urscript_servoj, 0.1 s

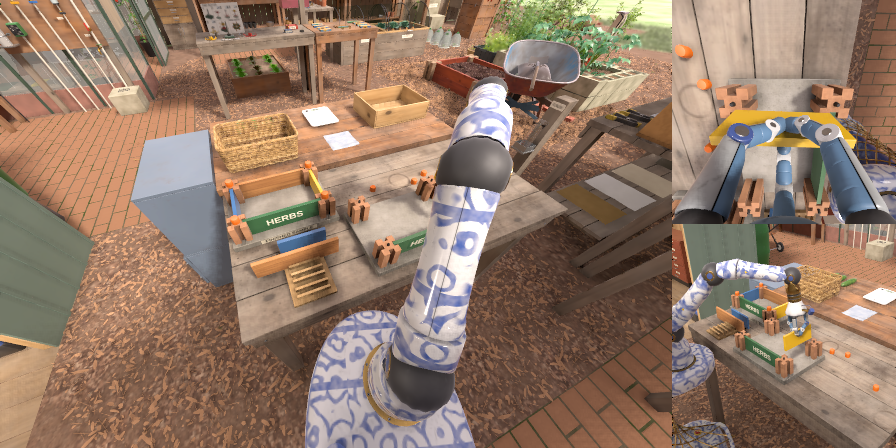R joints 16 35 -19 63 5 76 160, 560 -281 186, 4 -16 -99, -98 19 -7, 5, tips 0 -4 145, 5 4 145, -18 10 146. Torso joints 482. Base. Camera 17 145 642, 64 -4 -77, -7 -100 0
servoj([0.2740, 0.6150, -0.3310, 1.1040, 0.0795, 1.3298, 2.7874])
rq_move(247)
set_thumb([0.000, -0.004, 0.145])
set_index([0.005, 0.004, 0.145])
set_middle([-0.018, 0.010, 0.146])
set_torso([0.482])
set_base([0.000, 0.000, 0.0000])

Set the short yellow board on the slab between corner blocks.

servoj([0.2721, 0.6101, -0.3315, 1.1128, 0.0780, 1.3216, 2.7868])
rq_move(223)
set_thumb([0.000, 0.016, 0.131])
set_index([-0.020, -0.012, 0.124])
set_middle([0.010, -0.006, 0.127])
set_base([0.000, 0.000, -0.0001])
